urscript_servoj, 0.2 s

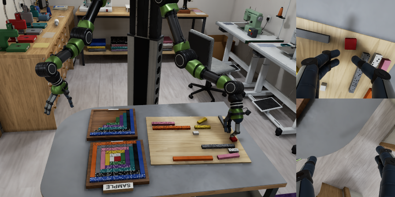R joints -9 46 39 14 -110 22, 685 -98 97, 20 2 -98, 96 -22 19, 126, tips 0 -75 146, 12 74 147, -12 74 147. L joints 64 28 63 19 -56 150, 378 757 60, -1 -2 -100, 77 63 -2, 25, tips 0 22 146, 12 -21 146, -12 -21 147. Torso joints 732. Base. Camera 1437 773 828, -77 -36 -52, -45 89 4
servoj([-0.1590, 0.7942, 0.6882, 0.2485, -1.9232, 0.3885]) # right
rq_move(0) # right
set_thumb([0.000, -0.075, 0.146]) # right
set_index([0.012, 0.074, 0.147]) # right
set_middle([-0.012, 0.074, 0.147]) # right
servoj([1.1155, 0.4856, 1.0965, 0.3296, -0.9789, 2.6181]) # left
rq_move(204) # left
set_thumb([0.000, 0.022, 0.146]) # left
set_index([0.012, -0.021, 0.146]) # left
set_middle([-0.012, -0.021, 0.147]) # left
set_torso([0.732])
set_base([0.000, 0.000, 0.0000])

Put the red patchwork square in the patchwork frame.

servoj([-0.1583, 0.7945, 0.6872, 0.2484, -1.9230, 0.3877]) # right
servoj([1.1399, 0.5336, 0.9977, 0.3305, -0.8971, 2.6200]) # left
rq_move(205) # left
set_base([0.000, 0.000, -0.0005])
